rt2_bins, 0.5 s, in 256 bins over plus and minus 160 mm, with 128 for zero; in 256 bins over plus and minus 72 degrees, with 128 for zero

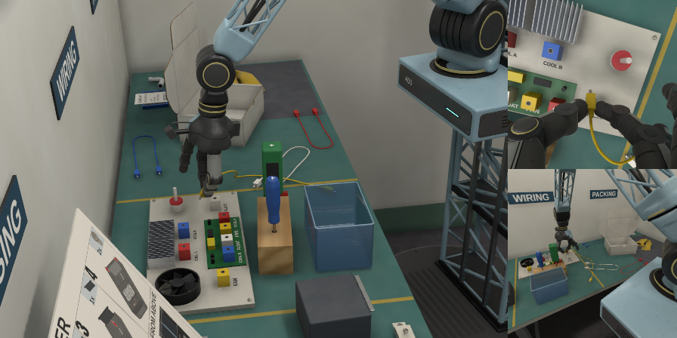R 737 59 91, 15 -2 -99, 1 -100 2, 5, tips 0 -17 175, 30 96 176, 0 12 177, -30 96 176. Base. Camera 1009 1405 893, -24 -84 -49, -95 30 -5

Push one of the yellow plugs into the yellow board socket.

0 119 179 128 122 169 156 254 128 128 128 128 128 128 128 128 128 128 128 128 128 128 128
